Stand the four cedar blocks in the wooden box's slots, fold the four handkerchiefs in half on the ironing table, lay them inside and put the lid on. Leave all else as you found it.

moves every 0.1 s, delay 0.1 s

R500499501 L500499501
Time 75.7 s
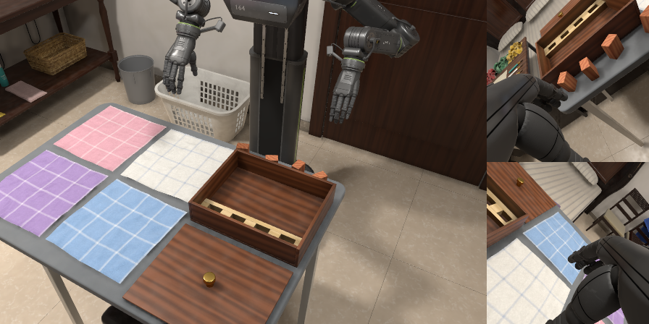C542 R464652504500600500460500408081t513490603i518589604m503590605r489590602l476588586e420587576 L570679508500600500540500592081t513510603i518411604m503410605r489410602l476412586e631658580

R499497501 L500497501
R499491502e500492500 L500490501e500491499
R499482502e500483500 L499482502e500482499
R500473502e500475500 L499473502e500475498
R500470502e500473500 L499470502e500473497
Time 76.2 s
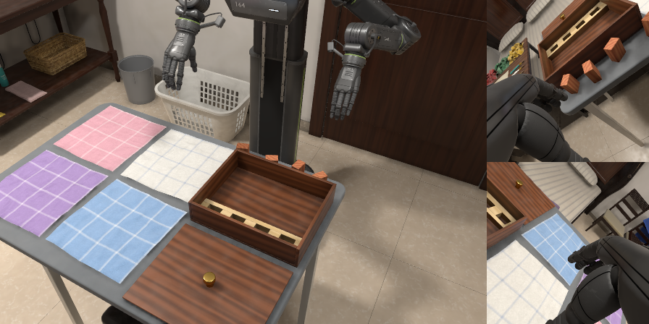C542 R464647504500600500460500408081t513490603i518589604m503590605r489590602l476588586e420582576 L570673508500600500540500592081t513510603i518411604m503410605r489410602l476412586e631653580

R500469501e500473500 L500469501e500473497
R499472501e500474500 L500471501e500473498
R499473501e500474500 L500472501e501473499
R499474502e500474500 L499474501e500474499
R499477502e500476499 L499478502e500475501
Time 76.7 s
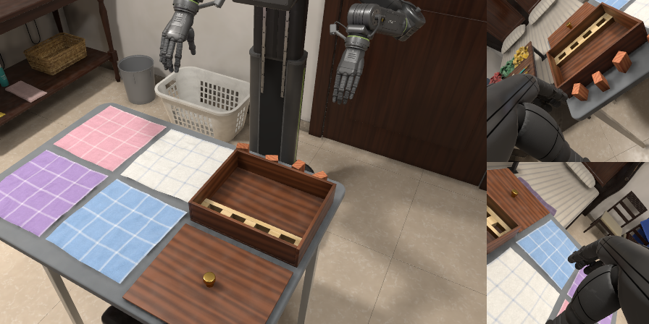C542 R464634504500600500460500408081t513490603i518589604m503590605r489590602l476588586e420569576 L570660508500600500540500592081t513510603i518411604m503410605r489410602l476412586e631641579

R500485502e500483498 L500486502e499481503
Re500492498
hold
R499500501
hold
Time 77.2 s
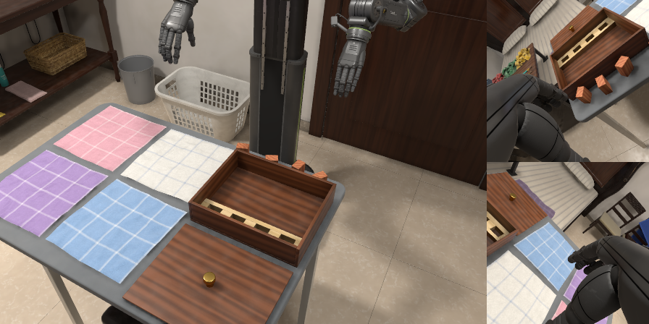C542 R464630504500600500460500408081t513490603i518589604m503590605r489590602l476588586e420565576 L570657508500600500540500592081t513510603i518411604m503410605r489410602l476412586e630636580

hold
hold
B503497499
B510489495
B520477490
B530467486
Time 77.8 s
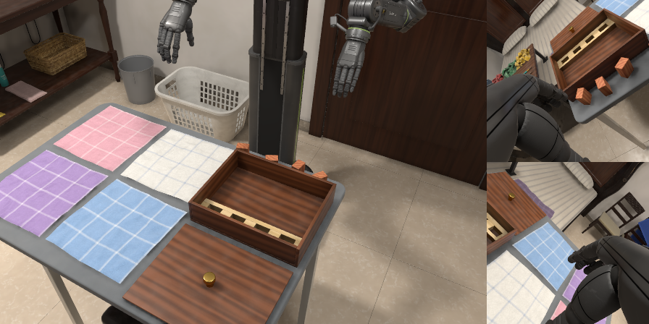C542 R461630504499600500459500409081t513490603i518589604m503590605r489590602l476588586e413565576 L567657507499600500541500591081t513510603i518411604m503410605r489410602l476412586e624636576

B536460483
B539457481
B539457481
B536460482
B529467485
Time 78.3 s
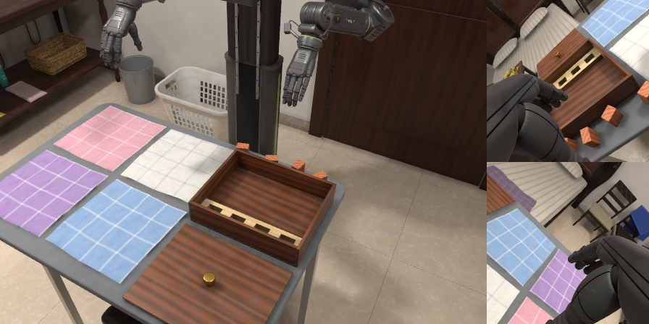C542 R422631498500600501453501412081t513490603i518589604m503590605r489590602l476588586e381565574 L528657495500600500547499588081t513510603i518411604m503410605r489410602l476412586e592636561

B521476489
B512487494
hold
hold
L504500500
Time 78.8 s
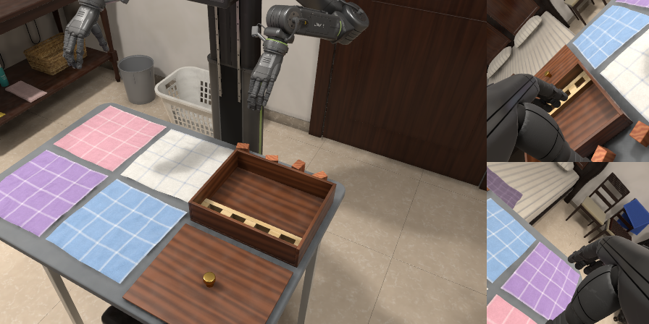C542 R408630499500600500451500413081t513490603i518589604m503590605r489590602l476588586e372565574 L514657492500600500549500587081t513510603i518411604m503410605r489410602l476412586e582636558

hold
hold
hold
hold
hold
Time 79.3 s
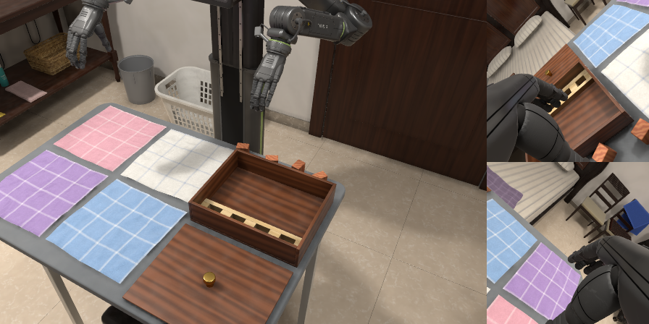C542 R408631498500600500451500413081t513490603i518589604m503590605r489590602l476588586e372565574 L515657492500600500549500587081t513510603i518411604m503410605r489410602l476412586e582636557

hold
hold
R499500501 Li501500500r500507501l500501501
Lm501500500r500532497l501517506
Li502500500m502500500r501553476l505544499
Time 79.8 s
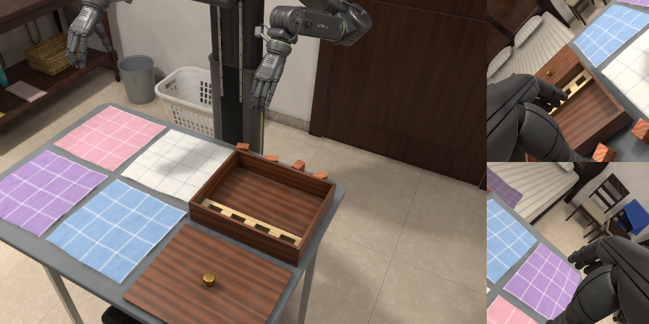C542 R409630498500600500451500413081t513490603i518589604m503590605r489590602l476588586e372565574 L515657492500600500549500587081t513510603i518411604m503410605r489415603l476413587e582636557

Lr502545460l506552476
Lr501522459l504534460
Lr501504477l501510469
Ll500499485
Lr500499497
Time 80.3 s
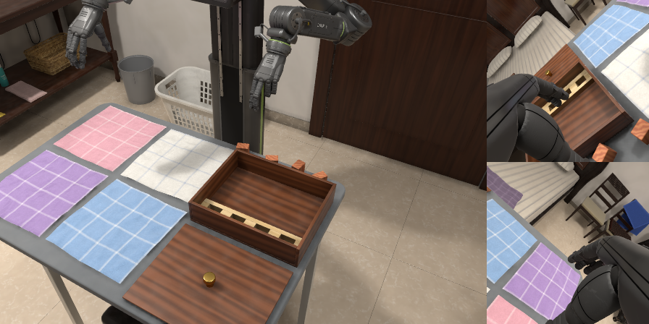C542 R409630498500600500451500413081t513490603i518589604m503590605r489590602l476588586e372565574 L515657492500600500549500587081t513511603i520411604m505410605r491467557l482467554e582636557

L499501501t500495501i500508501m500506500l500500497
L497504502499499500500t500489501i500514501m500511500r500500499e502497499
L496509503499497500500t500489501i500513500m500512500e504494499
L494514504498495501500t500488500i500511500m500512500e505492499
L492519504498494501500t500488500i500512500m500512500e505493498
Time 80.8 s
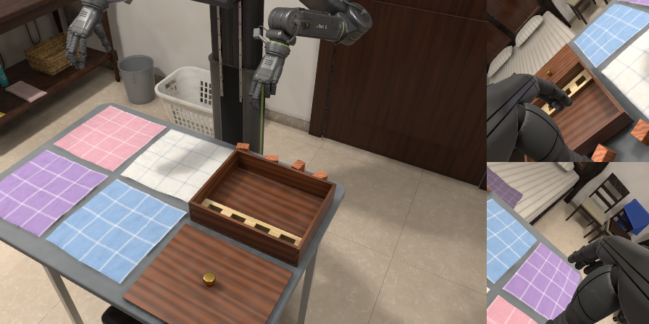C542 R409630498500600500451500413081t513490603i518589604m503590605r489590602l476588586e372565574 L514659492500600500547500588063t513500605i520425605m505422605r492466555l482467550e583635557

L491522504497493501500t500488500i500510500m500512500e501499500
L490524504497493501500t500494500i500505500m500505500e495508503
L490524504497493501500t500496500i500503500m500505500
L490524504497493501500t500497500
L489524504496493501500t500496500m500503500
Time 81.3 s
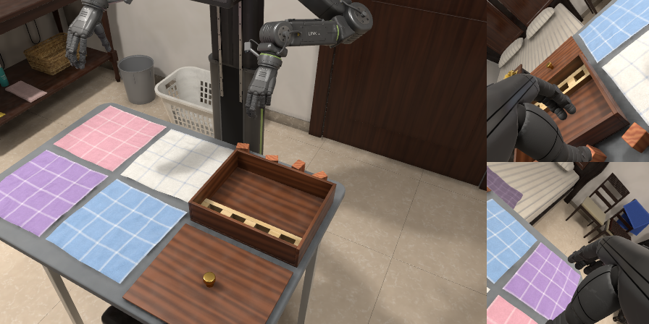C542 R409631498500600500451500413081t513490603i518589604m503590605r489590602l476588586e372565574 L510670493499600495538505593039t513487605i520437605m505435605r492466555l482467550e581638559

L489525504496492501500t500493499i500504499m500504499r500500499
L490525505497492501500t500499500i501500500m500501500r501500500
L490524505497493501500i500499500r500500501
L490524504497493501500r500500501e476522520
L490522504497493501500m500499500e476521520
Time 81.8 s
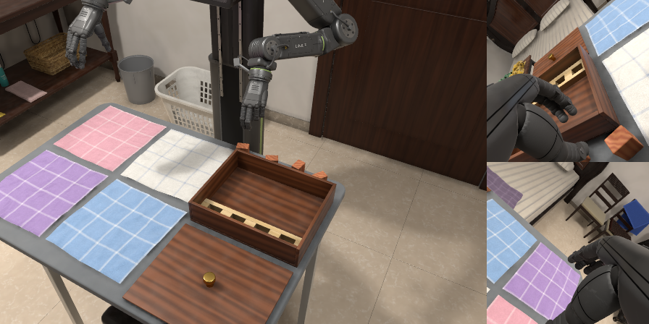C542 R408630498500600500451500413081t513490603i518589604m503590605r489590602l476588586e372565574 L505681494498599490526510596034t513484604i520438605m505438605r492466556l482467550e572648567

L491520504498494501500
L493516504498495501500
L495512502498496501500
L497508502
hold
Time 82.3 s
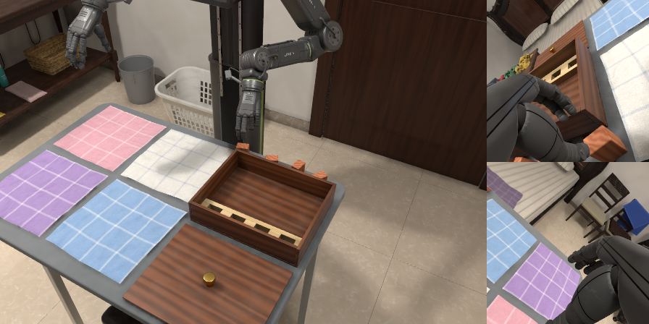C542 R408631498500600500451500413081t513490603i518589604m503590605r489590602l476588586e372565574 L502689495497599487518513597035t513484605i520437605m505437605r492466556l482467550e565654573

L499501501
hold
hold
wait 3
L501499502
hold
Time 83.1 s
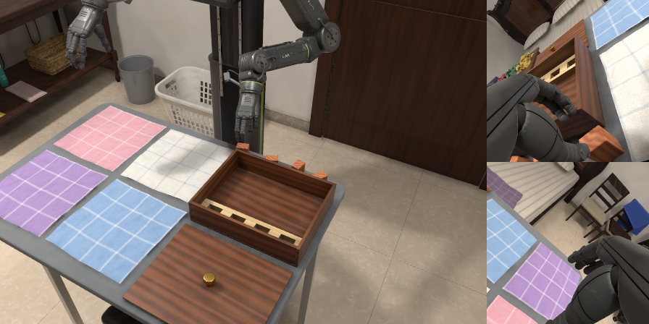C542 R408631498500600500451500413081t513490603i518589604m503590605r489590602l476588586e372565574 L502690495497599487517514598035t513484605i520437605m505437605r492466556l482467550e565654573

hold
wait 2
L500501501499500500500
L500502501498500500500
L500504501497500500500
L500505502497500500500
